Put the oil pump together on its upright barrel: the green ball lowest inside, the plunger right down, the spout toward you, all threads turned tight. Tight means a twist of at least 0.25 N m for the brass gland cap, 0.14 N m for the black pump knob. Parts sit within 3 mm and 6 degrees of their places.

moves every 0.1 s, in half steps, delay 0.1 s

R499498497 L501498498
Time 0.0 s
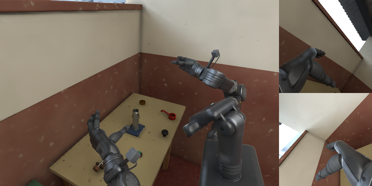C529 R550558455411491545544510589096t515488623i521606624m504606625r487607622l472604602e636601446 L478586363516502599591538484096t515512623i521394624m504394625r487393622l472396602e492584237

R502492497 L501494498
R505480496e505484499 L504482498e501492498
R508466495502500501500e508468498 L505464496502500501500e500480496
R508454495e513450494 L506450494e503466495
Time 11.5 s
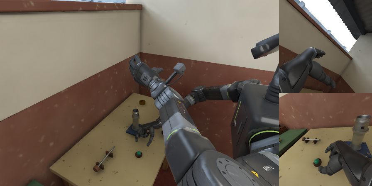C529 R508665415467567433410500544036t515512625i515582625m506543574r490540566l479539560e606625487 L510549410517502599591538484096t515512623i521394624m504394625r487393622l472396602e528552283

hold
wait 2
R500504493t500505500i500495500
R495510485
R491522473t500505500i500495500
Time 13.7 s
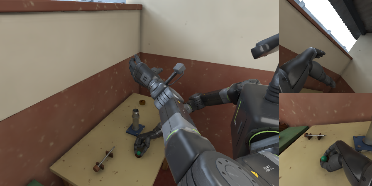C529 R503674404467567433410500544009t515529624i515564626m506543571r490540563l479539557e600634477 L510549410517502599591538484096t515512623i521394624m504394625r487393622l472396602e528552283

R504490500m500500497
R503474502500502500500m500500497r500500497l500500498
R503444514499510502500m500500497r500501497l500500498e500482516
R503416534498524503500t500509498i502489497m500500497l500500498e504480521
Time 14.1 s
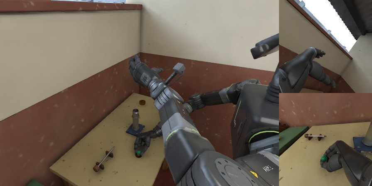C529 R503672404466567434411500545009t515529624i515563626m507544567r490540560l479540554e600634477 L510549410517502599591538484096t515512623i521394624m504394625r487393622l472396602e528552283

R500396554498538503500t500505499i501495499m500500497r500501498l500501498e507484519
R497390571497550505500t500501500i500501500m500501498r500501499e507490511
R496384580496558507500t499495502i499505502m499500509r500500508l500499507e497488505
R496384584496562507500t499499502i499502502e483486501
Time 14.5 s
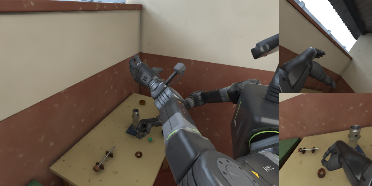C529 R502652416448565445427499568000t516538623i517554623m507544564r490541558l479540552e601631481 L510549410517502599591538484096t515512623i521394624m504394625r487393622l472396602e528552283

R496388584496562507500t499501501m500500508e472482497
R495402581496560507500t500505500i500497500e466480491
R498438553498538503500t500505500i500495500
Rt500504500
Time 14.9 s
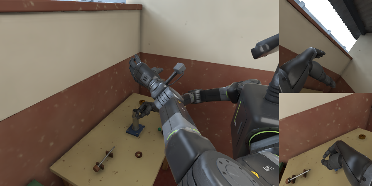C529 R500631433427560468459499591000t515538624i516555625m506544574r490541566l479539559e597627481 L510549410517502599591538484096t515512623i521394624m504394625r487393622l472396602e528552283

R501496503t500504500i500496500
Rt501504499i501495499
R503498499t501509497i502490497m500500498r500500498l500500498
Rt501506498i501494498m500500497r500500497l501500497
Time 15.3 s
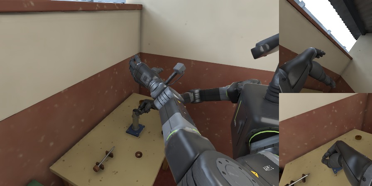C529 R500630435426561470462499592000t515540625i517552626m506544574r490541566l479539559e596626480 L510549410517502599591538484096t515512623i521394624m504394625r487393622l472396602e528552283

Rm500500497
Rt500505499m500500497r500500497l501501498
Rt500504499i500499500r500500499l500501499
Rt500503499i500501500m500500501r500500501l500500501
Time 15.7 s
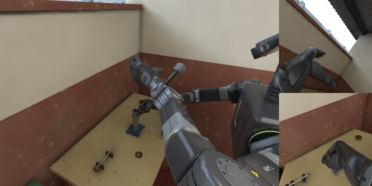C529 R500630434426561470462499592000t515539625i517550625m506544570r490541562l479540556e596626480 L510549410517502599591538484096t515512623i521394624m504394625r487393622l472396602e528552283

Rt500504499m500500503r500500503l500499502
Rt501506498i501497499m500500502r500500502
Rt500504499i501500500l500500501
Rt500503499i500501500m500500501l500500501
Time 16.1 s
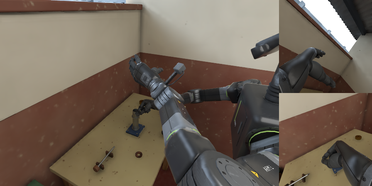C529 R500630434426561470462499592000t515540625i517550625m506544572r491541564l479539558e596626480 L510549410517502599591538484096t515512623i521394624m504394625r487393622l472396602e528552283

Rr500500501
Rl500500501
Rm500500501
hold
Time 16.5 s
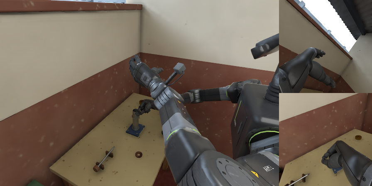C529 R500630434426561470462499592000t514539625i517550625m506544573r491541565l479539559e596626480 L510549410517502599591538484096t515512623i521394624m504394625r487393622l472396602e528552283

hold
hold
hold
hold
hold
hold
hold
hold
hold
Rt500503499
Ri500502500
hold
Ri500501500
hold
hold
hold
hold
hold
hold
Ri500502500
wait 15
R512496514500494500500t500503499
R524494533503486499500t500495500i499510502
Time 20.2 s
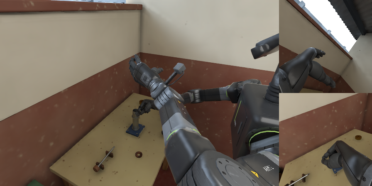C529 R500630434426561470462499592000t514539625i518550625m506544574r491541565l479539559e596626480 L510549410517502599591538484096t515512623i521394624m504394625r487393622l472396602e528552283

R543492564507472497500t500481501i498523503r500500501
R559490588508460495500t500472500i498531501e626442589
R573488608508450495500t500477499i498528500l500500501e656416593
R577486612508446495500i499517497e659404573
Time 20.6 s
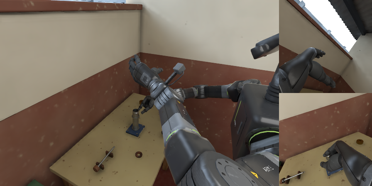C529 R507630445433564461447496585019t514522626i516569629m506544574r491541566l479539559e611621492 L510549410517502599591538484096t515512623i521394624m504394625r487393622l472396602e528552283

R570486601508450495500i500505498e637410548
R559486588507458497500e601420526
R551490578507462497500t501500500
R547498573507464497500
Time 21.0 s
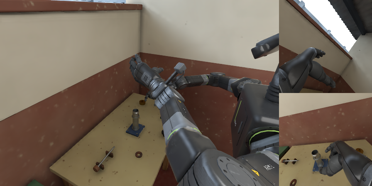C529 R521628464452568445422495562039t514510624i515583626m506544574r491541566l478539560e638603503 L511549410517502599591538484096t515512623i521394624m504394625r487393622l472396602e528552283

R543506568507464497500
R541514563507462497500t500501500i500499499
R541528563508456495500
R541546563510450495500e486532496
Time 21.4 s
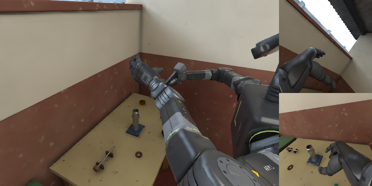C529 R531629479468572438409495541038t515510624i515583626m506544574r491541566l478539560e647597504 L511549410517502599591538484096t515512623i521394624m504394625r487393622l472396602e528552283

R535570554510444495500e464546494
R528592543509442496500
R519606530509444496500
R514612520509450496500
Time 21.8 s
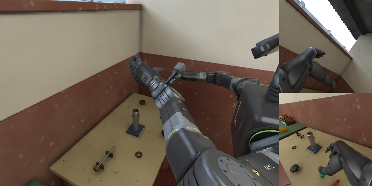C529 R539643490494576436400497506037t515511624i515582625m506544574r491541566l478539560e641605502 L511549410517502599591538484096t515512623i521394624m504394625r487393622l472396602e528552283

R509590512509462496500
R506560506507474497500
R503528502505486499500
R503510499503494499500
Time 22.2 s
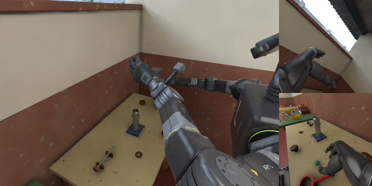C529 R541661494513579440402499478037t515511624i515582625m506544574r491541566l478539560e628613499 L510549410517502599591538484096t515512623i521394624m504394625r487393622l472396602e528552283

hold
hold
hold
hold
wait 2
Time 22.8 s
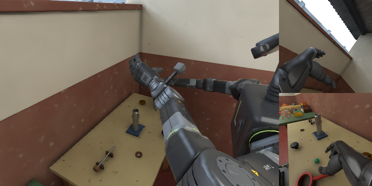C529 R542663494514580441403500476037t515511624i515582625m506544574r491541566l478539560e627614499 L510549410517502599591538484096t515512623i521394624m504394625r487393622l472396602e528552283

hold
R499496497
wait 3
R502504492t500504500i500495500
R504514486t500505500
R507528476i500495500
R510536469t500504500i500496500
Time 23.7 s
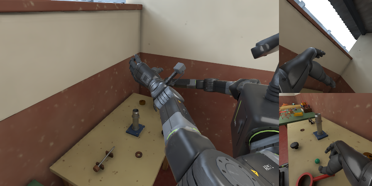C529 R542664493514580441403500476032t515514624i515578625m506544574r491541566l478539560e627615499 L510549410517502599591538484096t515512623i521394624m504394625r487393622l472396602e528552283

R510538464t500504500i500496500e515510498
R508536467t500504500i500496500
R506528475t500504500i500496500
R503518483t500504500
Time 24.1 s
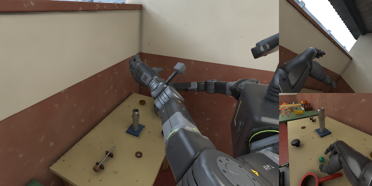C529 R543672487514580441403500476025t515518624i515574625m506544574r491541566l478539560e630617498 L511549410517502599591538484096t515512623i521394624m504394625r487393622l472396602e528552283

R503508490t500504500i500497500
Rt500504500i500497500
R501498498t500504500i500497500
Rt500504500i500497500
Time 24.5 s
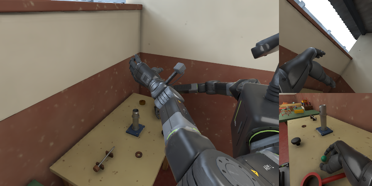C529 R544675485514580441403500476019t515523624i516570625m506544574r491541566l478539560e630618498 L510549410517502599591538484096t515512623i521394624m504394625r487393622l472396602e528552283

Rt500504500i500497500
Rt500504500
Rt499504500i499497500
Rt499504500i499497500
